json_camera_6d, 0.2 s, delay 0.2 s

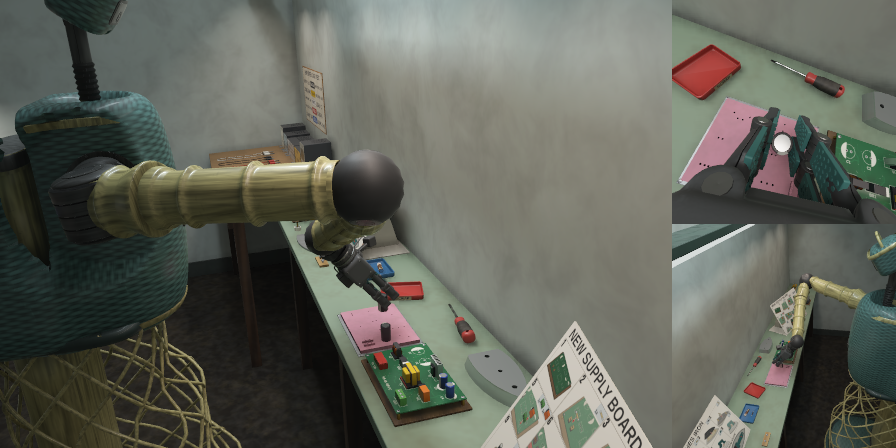R 122 175 1470, 66 63 42, 28 31 -91, 23. Camera 778, -7 -94 -34
{"arm": {"position": [0.122, 0.175, 1.470], "rotation": [0.699, -0.715, -0.024, 0.282, 0.306, -0.909], "gripper": 0.023}}

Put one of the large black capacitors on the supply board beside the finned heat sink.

{"arm": {"position": [0.153, 0.196, 1.405], "rotation": [0.491, -0.817, 0.303, 0.725, 0.191, -0.661], "gripper": 0.012}}
